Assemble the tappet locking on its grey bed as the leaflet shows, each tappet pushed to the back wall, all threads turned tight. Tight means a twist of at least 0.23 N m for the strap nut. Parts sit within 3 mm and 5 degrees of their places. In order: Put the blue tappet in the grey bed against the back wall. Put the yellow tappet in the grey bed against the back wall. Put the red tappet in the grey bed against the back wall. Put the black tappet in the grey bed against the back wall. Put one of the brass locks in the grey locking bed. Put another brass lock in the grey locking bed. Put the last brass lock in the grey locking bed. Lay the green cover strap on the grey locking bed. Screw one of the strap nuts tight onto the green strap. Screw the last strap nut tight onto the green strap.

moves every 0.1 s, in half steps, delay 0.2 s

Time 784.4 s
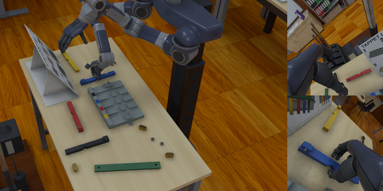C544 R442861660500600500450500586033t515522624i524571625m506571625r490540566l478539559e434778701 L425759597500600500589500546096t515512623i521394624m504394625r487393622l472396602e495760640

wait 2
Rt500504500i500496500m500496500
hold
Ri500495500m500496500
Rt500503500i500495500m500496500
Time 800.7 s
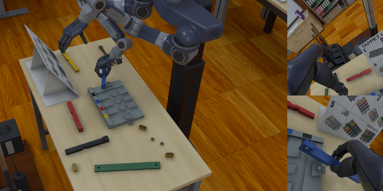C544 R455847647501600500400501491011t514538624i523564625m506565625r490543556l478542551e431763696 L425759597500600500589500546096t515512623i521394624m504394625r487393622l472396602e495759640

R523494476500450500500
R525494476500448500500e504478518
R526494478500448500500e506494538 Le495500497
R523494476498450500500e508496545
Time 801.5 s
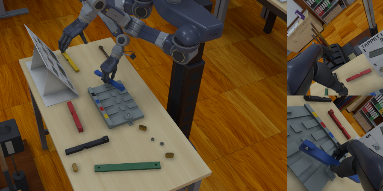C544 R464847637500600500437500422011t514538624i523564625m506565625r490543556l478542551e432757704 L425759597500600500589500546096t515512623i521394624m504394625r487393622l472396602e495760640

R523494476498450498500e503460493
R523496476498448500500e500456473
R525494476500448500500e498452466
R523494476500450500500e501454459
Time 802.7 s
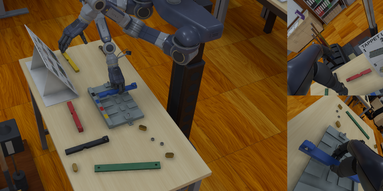C544 R478851622501600501543500410011t514538624i523564625m506565625r490543556l478542551e433740684 L425759597500600500589500546096t515512623i521394624m504394625r487393622l472396602e495760640

R504504499
hold
hold
hold
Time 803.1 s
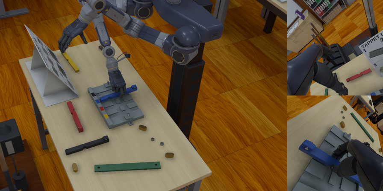C544 R478855622501600501547500412011t514538624i523564625m506565625r490543556l478542551e432744681 L425759597500600500589500546096t515512623i521394624m504394625r487393622l472396602e495760640

R502502498500502500500
R502508498500504498500
R502506500500504498500
R504500499
R504498499
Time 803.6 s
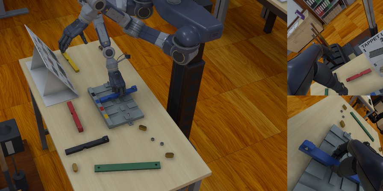C544 R478856621501600501545500411011t514538624i523564625m506565625r490543556l478542551e431746681 L425759597500600500589500546096t515512623i521394624m504394625r487393622l472396602e495760640

R502498500
R500498498
R497498497
R497496497
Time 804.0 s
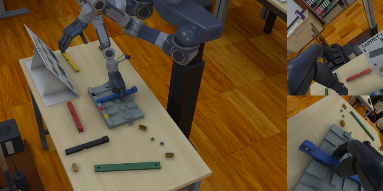C544 R478857621502600500545500411011t514538624i523564625m506565625r490543556l478542551e431748682 L425759597500600500589500546096t515512623i521394624m504394625r487393622l472396602e495760640

R499496496500500502500
R502496498
R502498500498500502500
R502498500498500502500
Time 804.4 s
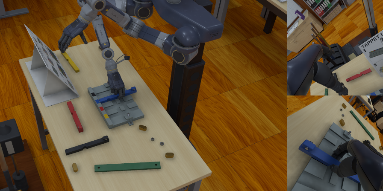C544 R477858621501600501545500411011t514538624i523564625m506565625r490543556l478542551e431748681 L425759597500600500589500546096t515512623i521394624m504394625r487393622l472396602e495760640

hold
hold
R507498503t504524489i499487495m500487494
R513496505
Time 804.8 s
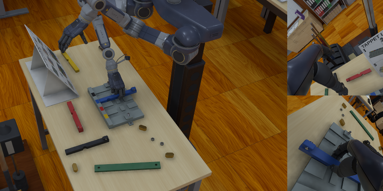C544 R477858621501600500545500411011t514538624i523564625m506565625r490543556l478542551e431748682 L425759597500600500589500546096t515512623i521394624m504394625r487393622l472396602e495760640

R513494505
R506488501
R504484499
R504484499
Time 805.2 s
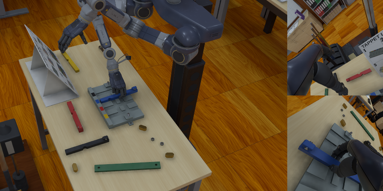C544 R478858622500600500545500411011t515538624i524564625m506564625r490543556l478542551e431749682 L425759597500600500589500546096t515512623i521394624m504394625r487393622l472396602e495760640

hold
hold
hold
R502496498504502499500
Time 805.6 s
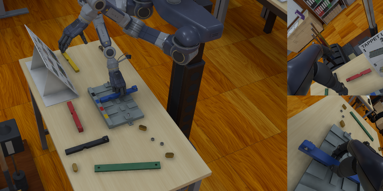C544 R479856622500600500545500411011t515538624i524564625m506564625r490543556l478542551e431746682 L425759597500600500589500546096t515512623i521394624m504394625r487393622l472396602e495760640

R501496494506504499500
R501496494504502499500
R502498498
R502498502
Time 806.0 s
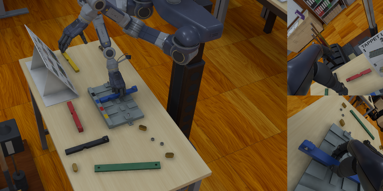C544 R478856621501600502543502410011t515538624i524564625m506564625r490543556l478542551e432745679 L425759597500600500589500546096t515512623i521394624m504394625r487393622l472396602e495760640

R502498502500498500500
R502498500500496500500
hold
hold
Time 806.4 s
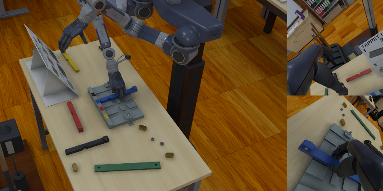C544 R478857621502600503544502410011t515538624i524564625m506564625r490543556l478542551e432745679 L425759597500600500589500546096t515512623i521394624m504394625r487393622l472396602e495760640

R502496500498502502500
R500496498
R500496498
R497496497500500502500
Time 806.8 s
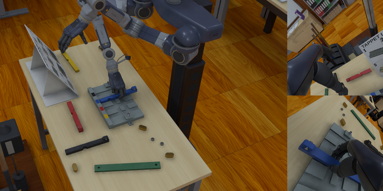C544 R478857621501600502544502410011t515538624i524564625m506564625r490543556l478542551e432746679 L425759597500600500589500546096t515512623i521394624m504394625r487393622l472396602e495760640

R497496497498500502500
R500498498498500502500
R502498498499500504500
R502498498
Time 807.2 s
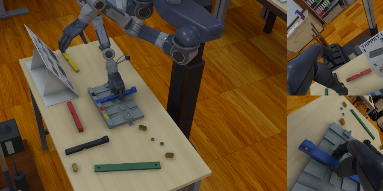C544 R477858621500600502544502410011t515538624i524564625m507564625r490543556l478542551e432746679 L425759597500600500589500546096t515512623i521394624m504394625r487393622l472396602e495760640

hold
hold
R507498503
R512496506
R513492505
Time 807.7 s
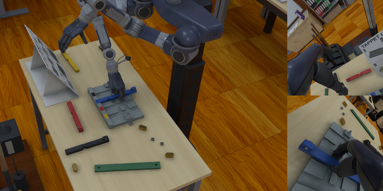C544 R477858620499600501544502410011t515537624i524563624m507564624r490543556l478542551e431747679 L425759597500600500589500546096t515512623i521394624m504394625r487393622l472396602e495760640

R509488502
R506484499
R504484499
hold
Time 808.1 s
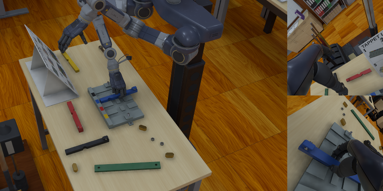C544 R478857621498600501544502410011t515537624i524563624m506564624r490543556l478542551e431747679 L425759597500600500589500546096t515512623i521394624m504394625r487393622l472396602e495760640

hold
hold
hold
hold
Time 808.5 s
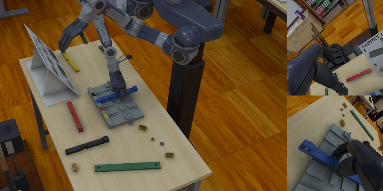C544 R478856621498600501544502410011t515537624i524564624m506564624r490543556l478542551e432745679 L425759597500600500589500546096t515512623i521394624m504394625r487393622l472396602e495760640

R504496499
hold
hold
hold
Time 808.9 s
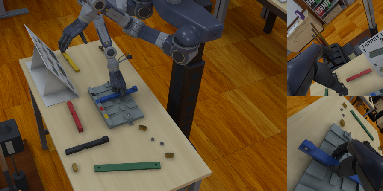C544 R478856621498600501544502410011t515537624i524563624m506564624r490543556l478542551e432745679 L425759597500600500589500546096t515512623i521394624m504394625r487393622l472396602e495760640

R500494498502498498500
R500494498503496497500
R500496498
R504498499502498500500
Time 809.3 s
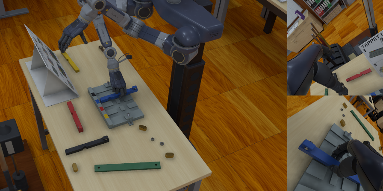C544 R478856621499600502545502411011t515537624i524564624m506564624r490543556l478542551e432745679 L425759597500600500589500546096t515512623i521394624m504394625r487393622l472396602e495760640

R504500499500500500500
R504498499500502500500
R502496500500504500500
R502496500
